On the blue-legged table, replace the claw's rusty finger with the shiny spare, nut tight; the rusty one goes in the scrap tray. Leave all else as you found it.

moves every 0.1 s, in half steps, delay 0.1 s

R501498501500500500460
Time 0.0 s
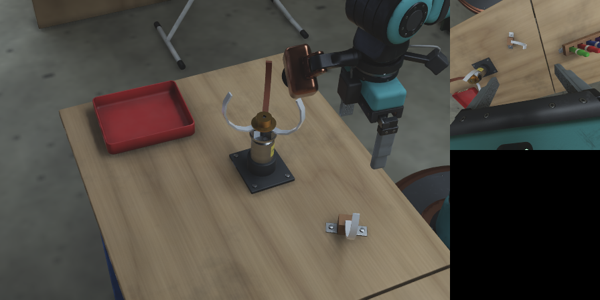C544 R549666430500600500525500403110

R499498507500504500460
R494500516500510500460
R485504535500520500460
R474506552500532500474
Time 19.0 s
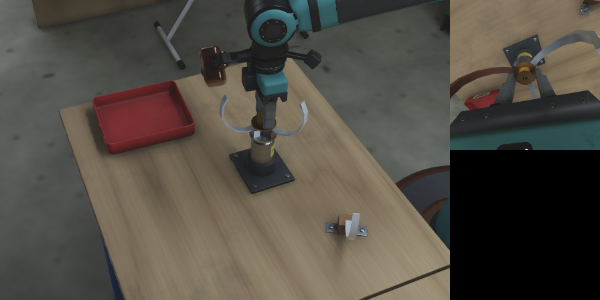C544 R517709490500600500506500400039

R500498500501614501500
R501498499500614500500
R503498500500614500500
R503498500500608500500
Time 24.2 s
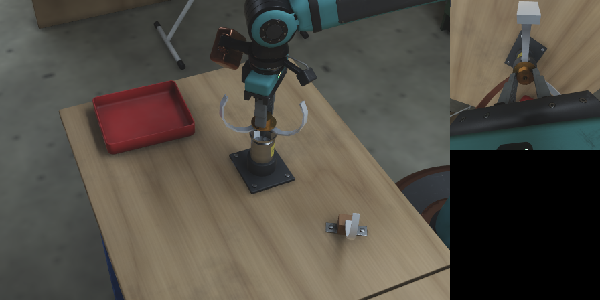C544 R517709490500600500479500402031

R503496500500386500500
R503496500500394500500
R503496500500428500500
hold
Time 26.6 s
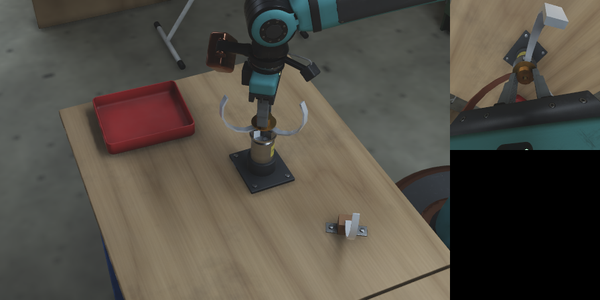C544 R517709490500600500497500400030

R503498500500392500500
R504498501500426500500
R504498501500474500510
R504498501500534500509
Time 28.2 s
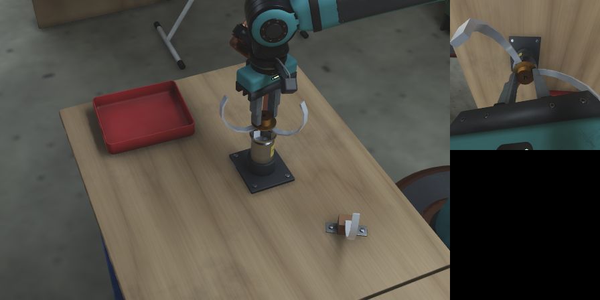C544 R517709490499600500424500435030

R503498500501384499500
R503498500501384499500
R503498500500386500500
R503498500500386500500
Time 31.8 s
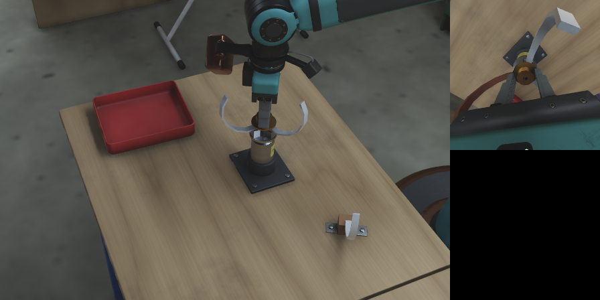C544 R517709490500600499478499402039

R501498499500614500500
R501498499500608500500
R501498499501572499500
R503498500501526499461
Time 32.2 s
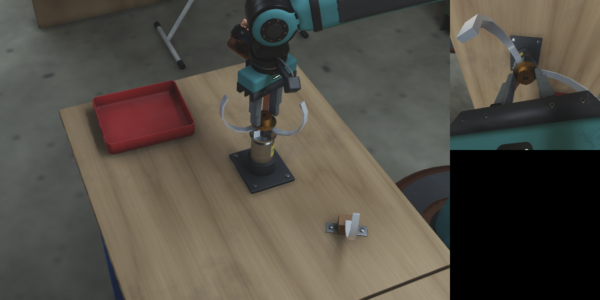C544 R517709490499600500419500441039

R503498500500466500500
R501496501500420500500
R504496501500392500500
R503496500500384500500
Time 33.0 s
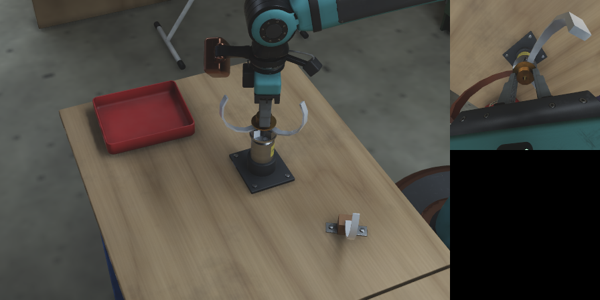C544 R517709490500600500507500400031

R503496500500428500500
R503496500500474500510
R503496500500534500508
R503496500500580500500
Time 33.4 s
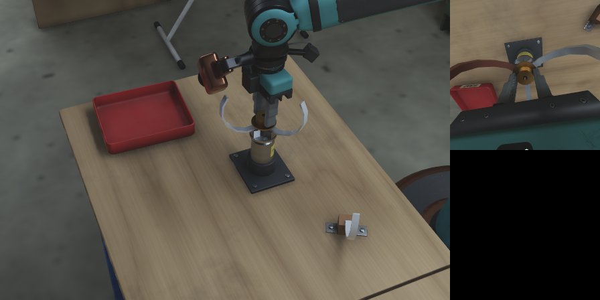C544 R517709490500600500540500408040

R501498501500608500500
R501500501500614500500
R503498500500614500500
R501498499500614500500
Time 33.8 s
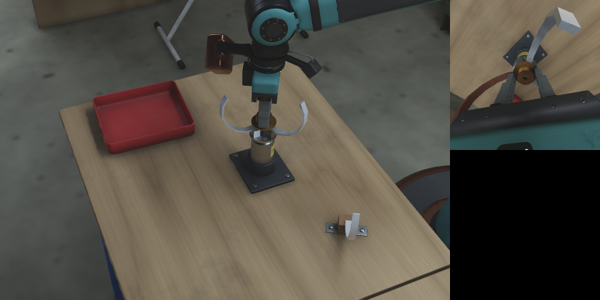C544 R517709490500600500478500402039

R501498499500614500500
R500498500500608500500
R503498500500572500500
R503498500501526499461
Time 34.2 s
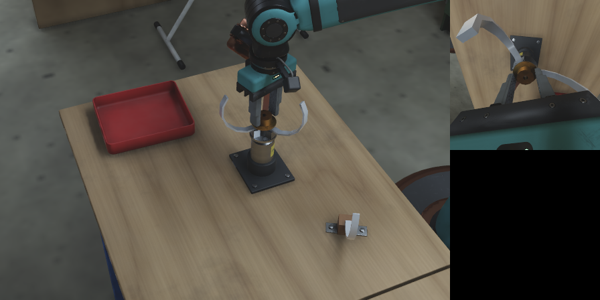C544 R517709490499600500417499444039

R503498500501466499500
R500498500500420500500
R504498501500392500500
R503498500500384500500
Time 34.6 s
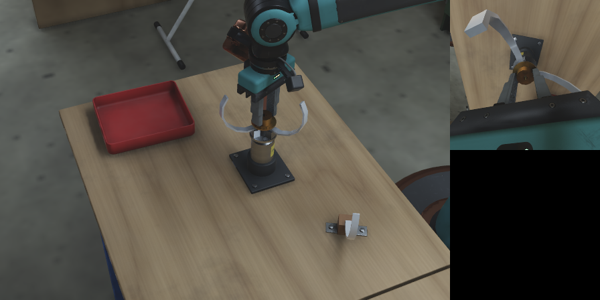C544 R517709490500600500444500417031

R503498500500384500500
R503498500500384500500
R503498500500384500500
R503498500500392500500
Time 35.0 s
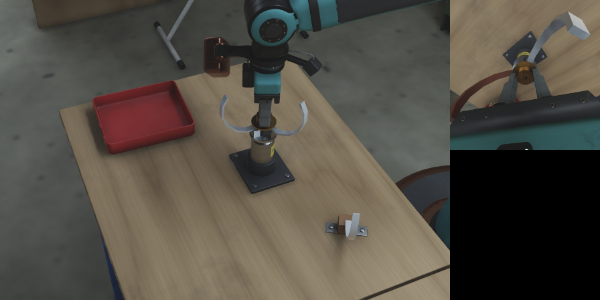C544 R517709490500600500507500400031

R503498500500428500500
R503498500500474500510
R503498500500534500508
R503498500500580500500
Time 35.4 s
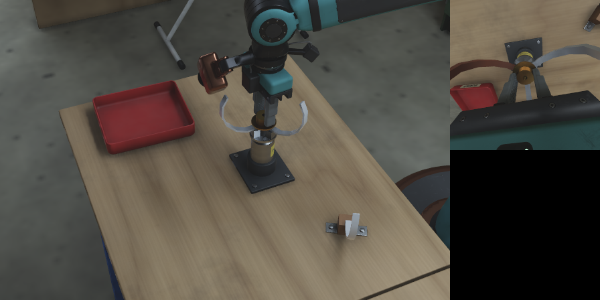C544 R517709490500600500544500410040

R503498500500608500500
R501498501500614500500
R501498501500614500500
R500496500500614500500
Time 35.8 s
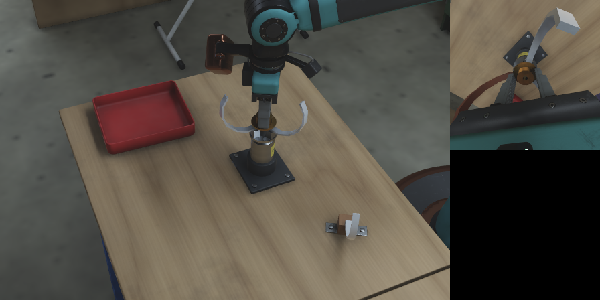C544 R517709490500600500478500402039

R501496499500614500500
R503498500500608500500
R503498500500572500500
R503498500500526500461
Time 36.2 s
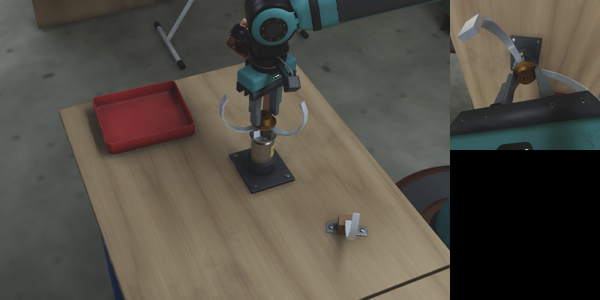C544 R517709490500600500419499441039

R501498499501466499500
R503498500501420499500
R504498501500392500500
R504498501500384500500
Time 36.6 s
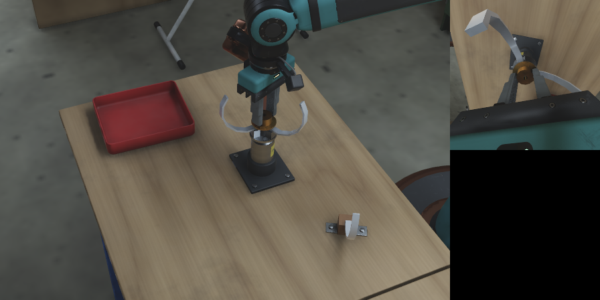C544 R517709490500600500444500417031

R503498500500384500500
R503498500500384500500
R503498500500384500500
R503498500500392500500
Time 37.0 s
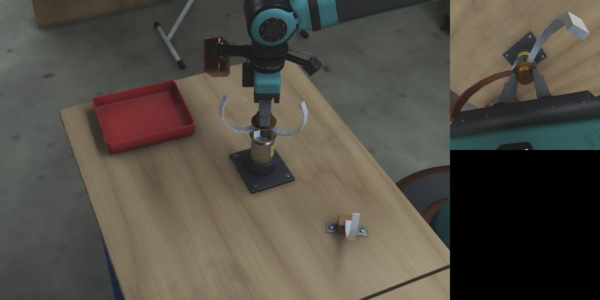C544 R517709490500600500507500400031

R503498500500428500500
R503498500500466500500
hold
hold
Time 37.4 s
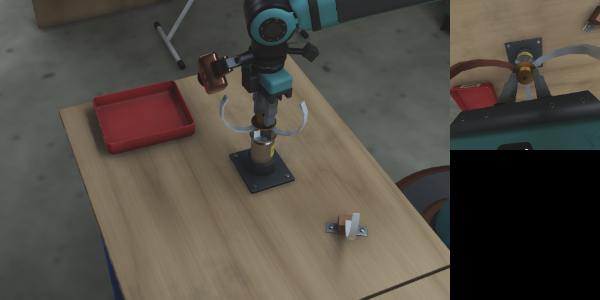C544 R517709490500600500547500412031

hold
R503498500500542500510
R503498500500584500508
R503498500500610500500
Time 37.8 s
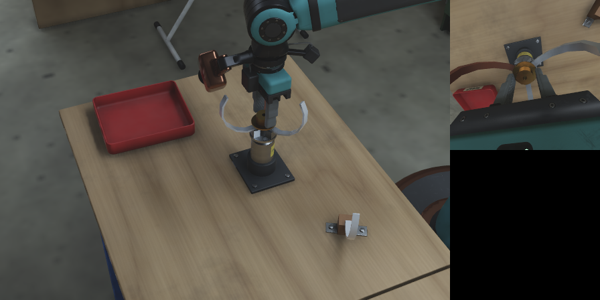C544 R517709490500600500533500406041

R503498500500614500500
R503498500501614501500
R501498501501614501500
R500498500500614500500
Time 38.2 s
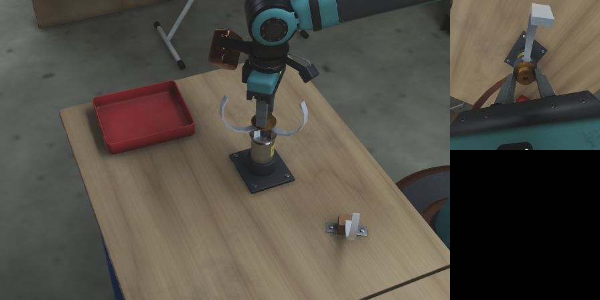C544 R517709490500600500460500408039

R501498499500606500500
R501498499500572500500
R503498500500526500461
R501498501500466500500
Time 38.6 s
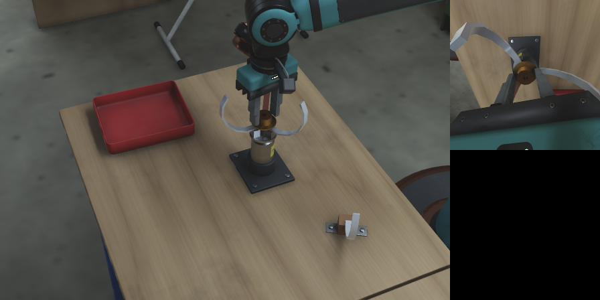C544 R517709490499600500416499446031

R504498501501418499500
R504498501501392499500
R503498500501384499500
R503498500500384500500
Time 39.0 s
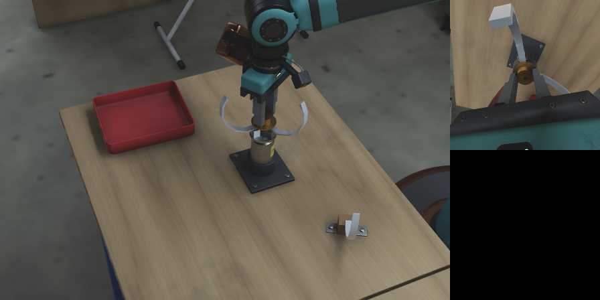C544 R517709490500600500461500408030

R501498501500384500500
R501498501500386500500
R503498500500392500500
R503498500500428500500
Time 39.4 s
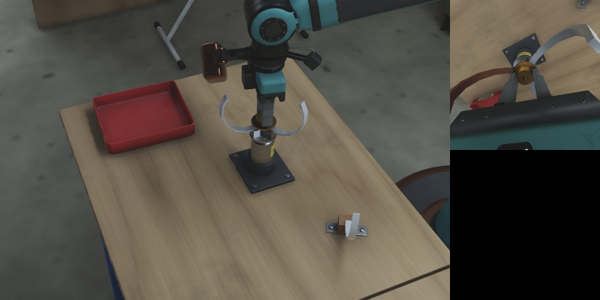C544 R517709490500600500534500406030

R503498500500474500510
R503498500500534500509
R503498500500580500500
R503498500500608500500
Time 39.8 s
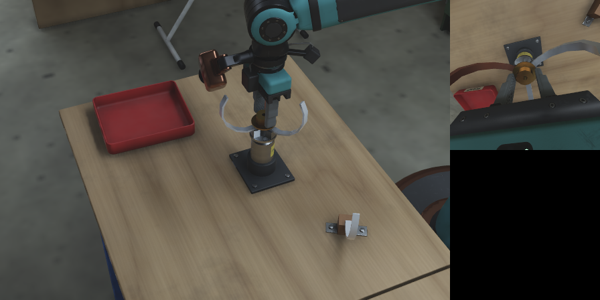C544 R517709490500600500533500406039

R501498501500614500500
R501498501500614500500
R501498499500614500500
R501498499501614499500
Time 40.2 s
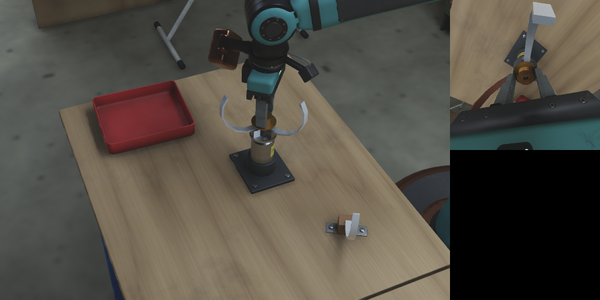C544 R517709490500600499460499408039

R503498500501606499500
R501498501501572499500
R503498500500526500461
R501498499500466500500
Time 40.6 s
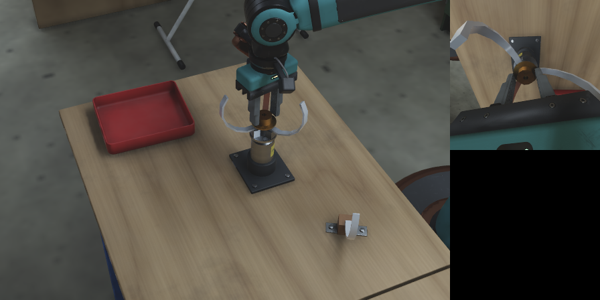C544 R517709490500600500416500446038

R501498499500420500500
R504496501501392501500
R503496500501386501500
R503496500500384500500
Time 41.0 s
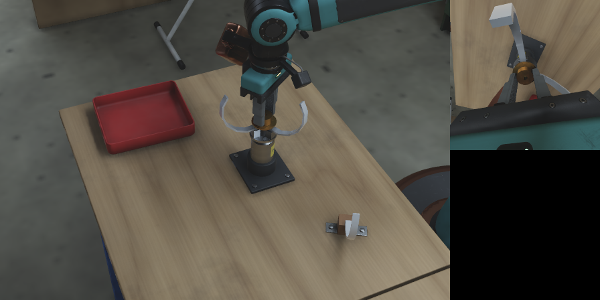C544 R517709490500600500453500412031

R501498501500386500500
R501498501500386500500
R503496500500394500500
R503496500500428500500
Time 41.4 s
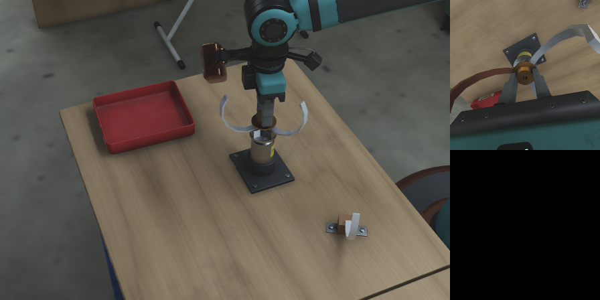C544 R517709490500600500526500403031

R503496500500474500510
R503498500499534501508
R503498500500580500500
R501498501500608500500
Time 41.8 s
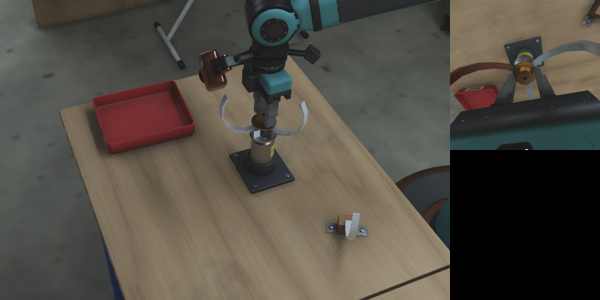C544 R517709490500600500533500405039

R500498500500614500500
R501498499500614500500
R503498500500614500500
R503498500500614500500
